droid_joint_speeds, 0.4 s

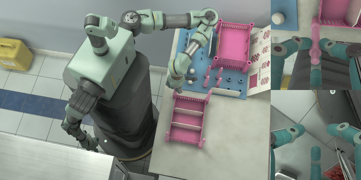R joints -26 11 -8 39 -142 18 119, -71 -290 479, -3 7 -100, 89 46 0, 40, tips 0 -28 147, 24 14 147, -24 14 147. L joints 83 38 -100 138 -137 103 30, 321 142 1013, 0 0 -100, 77 -63 0, 13, tips 0 14 146, 14 -7 146, -12 -7 146. Torso joints 502. Base. Camera 525 -447 2428, -25 31 -92, 88 47 -8

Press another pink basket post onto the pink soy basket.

[0.00, 0.00, 0.00, 0.00, 0.00, 0.00, 0.00, 0.72, 0.000, 0.000, 0.000, 0.000, 0.000, 0.000, 0.000, 0.000, 0.000, 0.16, 0.02, 0.13, 0.06, 0.21, 0.09, -0.02, 0.81, 0.000, 0.032, 0.004, 0.033, -0.018, 0.006, -0.032, -0.019, 0.005, 0.000, 0.000, 0.000, 0.000]
